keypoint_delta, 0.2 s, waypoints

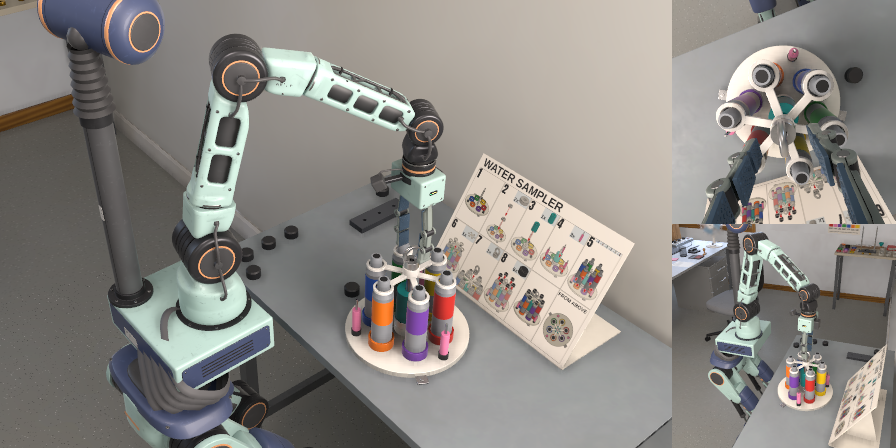R 154 1022 1318, 0 100 0, -55 0 83, 56. Base. Camera 1264, 0 59 81, 100 0 0

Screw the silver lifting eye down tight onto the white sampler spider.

R500500500520500519480500480 B500500500
